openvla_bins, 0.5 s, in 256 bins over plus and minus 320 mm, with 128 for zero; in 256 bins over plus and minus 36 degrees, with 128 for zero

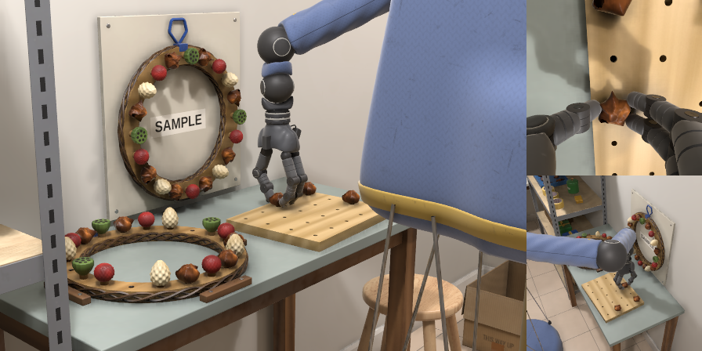R 38 48 1827, 2 97 23, 75 14 -65, 31, tips 0 -28 177, 15 25 179, -15 26 178. Base. Camera 546, 0 -97 -25

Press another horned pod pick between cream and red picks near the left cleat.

128 128 128 128 128 128 24 128 131 127 128 127 127 128 127 128 128 128 128
